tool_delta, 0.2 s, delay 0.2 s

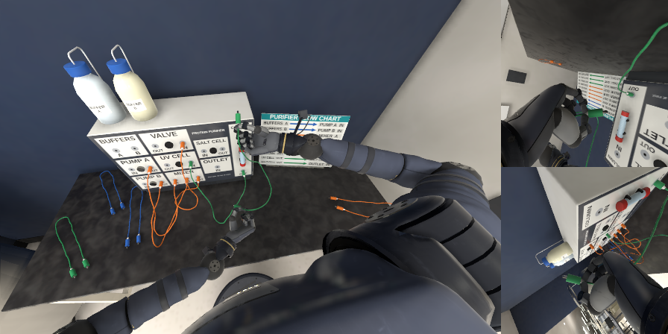R -46 302 388, -85 -53 -3, -49 76 43, 0, tips 17 36 106, 20 51 108, 7 44 63, -10 43 56, -22 42 51. L -28 598 284, 7 -31 95, -81 -58 -13, 0, tips 17 -36 106, 22 -52 107, 6 -45 62, -10 -42 56, -22 -42 51. Base. Head -26 52. Camera 763, 0 78 62, 100 0 0

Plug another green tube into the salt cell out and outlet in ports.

R481563486485511526500t502509496i501492495m500500500r500500500l501500501 L489539493535452533500t501493497i499507496m500500500r500500500l501501501 B500500500
